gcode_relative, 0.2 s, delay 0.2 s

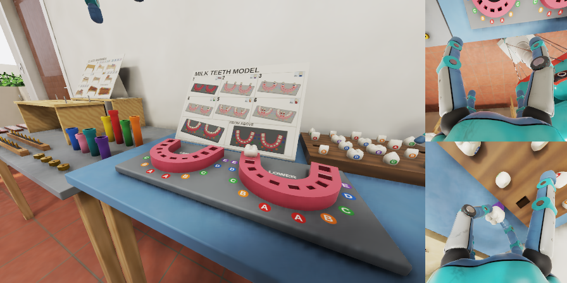R 326 -665 862, 2 1 -100, 78 -62 1, 23, tips 0 -17 123, 85 0 117, 0 19 123, -80 0 120. L 391 91 1091, 0 0 -100, 0 -100 0, 126, tips 0 73 123, 73 0 123, 0 -73 123, -73 0 123. Base. Head -13 19. Camera 169 -21 980, 92 -21 -33, -22 -97 0

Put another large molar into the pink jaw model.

T1 G91 G1 X0.6 Y-0.1 Z4.3 A0.0 B0.0 C0.0 S8.9
